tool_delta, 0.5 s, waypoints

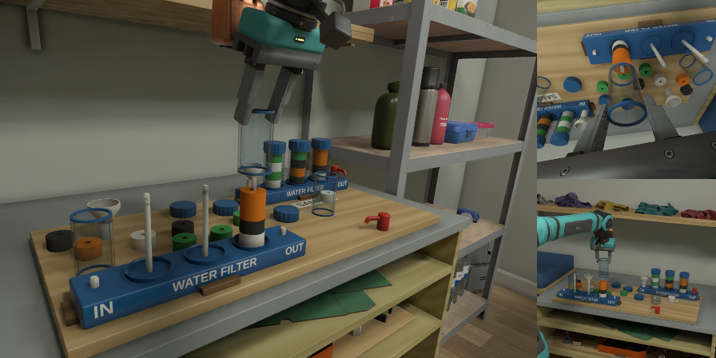R -11 33 479, -27 93 26, -70 0 -71, 47. Camera 267, 1 25 97, 100 -5 0

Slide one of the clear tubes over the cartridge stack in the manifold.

R521500551499501500497
